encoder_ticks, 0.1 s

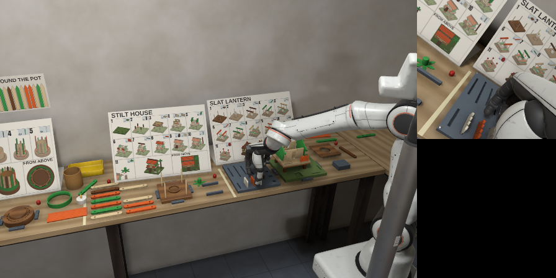R joints -34 0 119 -44 37 50, 541 266 49, 0 5 -100, 100 0 0, 36, tips 21 27 176, 22 105 178, 9 62 105, -14 57 94, -30 55 85. Torso joints 312. Base. Camera -592 793 871, 85 -25 -46, -29 -96 -1
1665,2050,3405,1546,2470,2619,36,21,27,176,22,105,178,9,62,105,-14,57,94,-30,55,85,312,0,0,2048

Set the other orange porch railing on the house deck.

1664,2054,3410,1539,2461,2633,31,21,32,176,21,101,178,9,62,105,-15,57,94,-30,55,85,312,0,0,2048
